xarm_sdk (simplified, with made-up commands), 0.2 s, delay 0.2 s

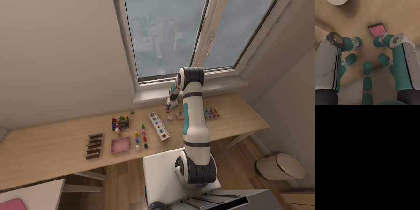R 632 -111 56, 10 -5 -99, 99 -13 11, 44, tips 0 -30 147, 29 -9 146, 18 24 147, -18 24 146, -28 -9 147. Base. Camera 18 170 908, 62 -14 -77, -21 -98 0
arm.set_servo_cartesian([632.1, -110.5, 55.8, 173.8, 1.8, 82.4])
arm.set_gripper_position(236)
arm.move_thumb(0.0, -30.0, 146.8)
arm.move_index(28.5, -9.4, 146.5)
arm.move_middle(17.7, 24.1, 146.6)
arm.move_ring(-17.6, 24.0, 146.4)
arm.move_little(-28.5, -9.2, 146.9)
base.move(0.0, 0.0, 0.0)

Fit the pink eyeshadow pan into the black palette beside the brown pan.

arm.set_servo_cartesian([633.0, -110.0, 40.4, 173.8, 1.4, 82.9])
arm.set_gripper_position(234)
arm.move_thumb(0.0, -30.1, 146.8)
arm.move_index(28.0, -9.6, 146.4)
arm.move_middle(17.8, 24.1, 146.5)
arm.move_ring(-17.8, 24.1, 146.3)
arm.move_little(-28.6, -9.3, 146.9)
